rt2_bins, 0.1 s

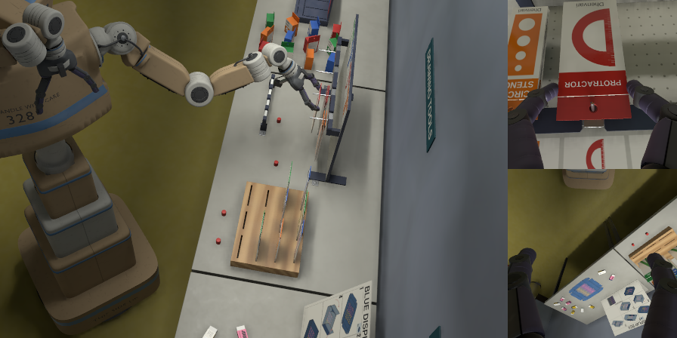R 253 49 593, 9 0 -100, 0 100 0, 126, tips 0 -74 146, 0 74 147. L 339 843 247, 46 53 -71, -75 66 1, 77, tips 0 47 146, 0 -46 147. Base. Camera 1298 -160 1729, -45 36 -82, 54 84 7

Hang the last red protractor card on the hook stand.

0 128 128 128 128 128 128 0 128 128 128 128 128 128 130 129 128 128 128 128 130 128 128 128 128 128 128 128 128 128
